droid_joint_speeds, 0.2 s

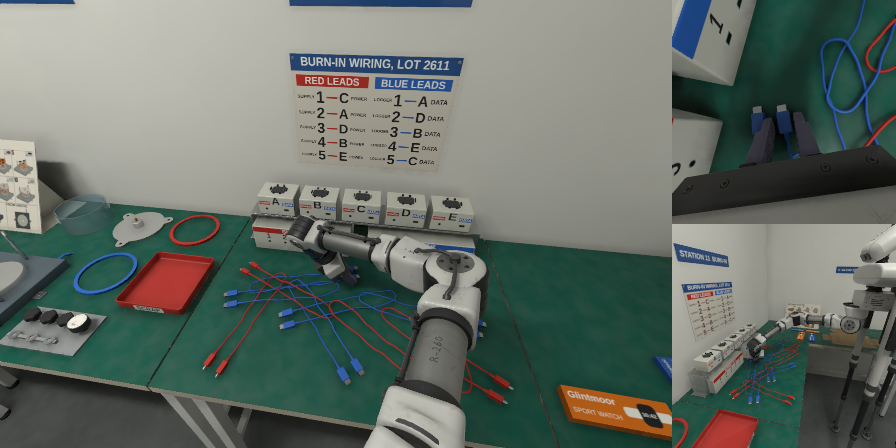R joints 27 85 -104 86 61 -96 130, 823 43 15, 21 -49 -85, -92 -39 0, 26. Torso joints 654. Base. Head 7 39. Camera 255 11 658, 77 10 -62, 13 -99 0

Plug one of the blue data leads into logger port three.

[0.00, 0.00, 0.00, 0.01, 0.00, -0.01, 0.01, 1.00, 0.000, 0.000, 0.000, 0.00, 0.00, 0.00]
